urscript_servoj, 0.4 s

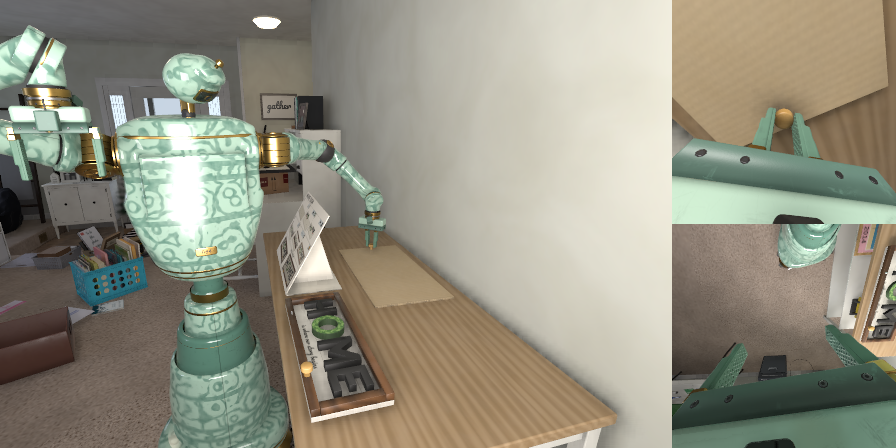R joints 127 58 -84 123 -110 137 -161, 330 -245 459, 0 -1 -100, 0 100 -1, 110. L joints 97 131 -139 73 -88 53 -129, -71 689 33, -1 -1 -100, -78 -63 1, 24. Torso joints 367. Base. Camera 1157 -35 548, -87 39 -29, 41 91 -1
servoj([2.2125, 1.0138, -1.4675, 2.1408, -1.9116, 2.3906, -2.8157]) # right
rq_move(0) # right
servoj([1.6931, 2.2844, -2.4222, 1.2743, -1.5280, 0.9187, -2.2576]) # left
rq_move(199) # left
set_torso([0.367])
set_base([0.000, 0.000, 0.0000])

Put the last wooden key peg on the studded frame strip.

servoj([2.2101, 1.0131, -1.4686, 2.1399, -1.9125, 2.3885, -2.8152]) # right
servoj([1.4627, 2.3305, -2.2046, 1.5165, -1.5805, 0.9556, -2.0109]) # left
rq_move(252) # left
